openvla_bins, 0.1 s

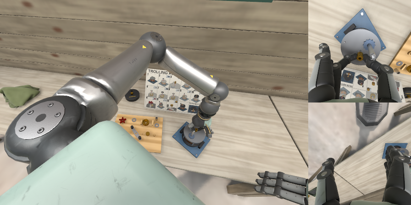R 373 273 325, 0 63 78, -75 -51 41, 126, tips 0 -75 145, 23 74 147, 0 74 147, -23 74 147. L 242 153 686, 4 61 79, -100 6 1, 9, tips 0 15 145, 23 -83 144, 0 -12 146, -23 -78 145. Base. Head 41 51. Camera 1606, 0 -63 -78

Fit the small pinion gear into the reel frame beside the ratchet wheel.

128 128 128 128 128 128 255 128 128 128 128 128 128 128 128 128 128 128 128 128 129 129 128 128 128 0 128 128 128 128 128 128 128 128 128 128 128 128 128 128 128 128 128
